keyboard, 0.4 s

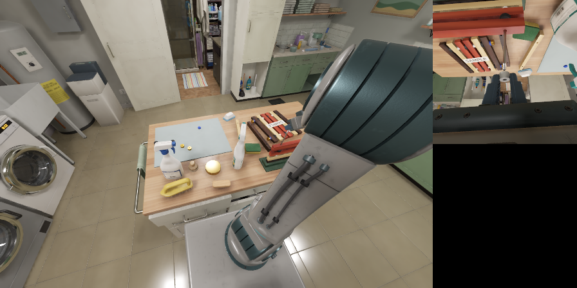R 332 432 492, -10 80 59, -97 7 -25, 16. Base. Head -14 48. Camera 726, 0 74 67, 100 0 0

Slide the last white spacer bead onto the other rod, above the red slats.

> d1 f8 s1 q1 x8
